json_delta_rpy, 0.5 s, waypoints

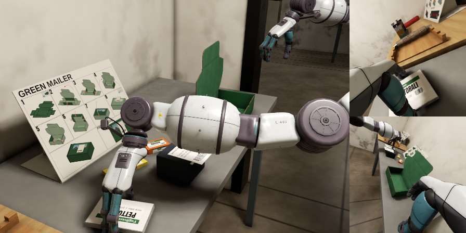R 609 -259 224, 1 -1 -100, 71 71 0, 80, tips 21 8 153, 29 109 155, 6 108 154. L 860 696 21, 0 0 -100, 18 -98 0, 119, tips 21 16 151, 30 -132 153, 6 -133 154. Base. Camera 477 1266 596, 34 -84 -42, -93 -38 0

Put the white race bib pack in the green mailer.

{"right": {"position": {"x": 0.1, "y": -0.6, "z": -0.1}, "grip": 0.68, "thumb": {"thumb_x": 0.2, "thumb_y": 1.0, "thumb_z": -0.1}, "index": {"index_x": 0.0, "index_y": 0.6, "index_z": 0.0}, "middle": {"middle_x": 0.0, "middle_y": 0.3, "middle_z": 0.0}}, "left": {"position": {"x": -0.3, "y": -0.4, "z": -2.6}, "rotation": {"roll": 0.1, "pitch": -0.1, "yaw": 0.0}, "thumb": {"thumb_x": 0.0, "thumb_y": -5.0, "thumb_z": 2.0}, "index": {"index_x": 0.0, "index_y": 5.0, "index_z": 2.0}, "middle": {"middle_x": 0.1, "middle_y": 3.9, "middle_z": 0.8}}, "base": {"forward": -0.8, "left": 0.4, "turn_left": 0.0}}
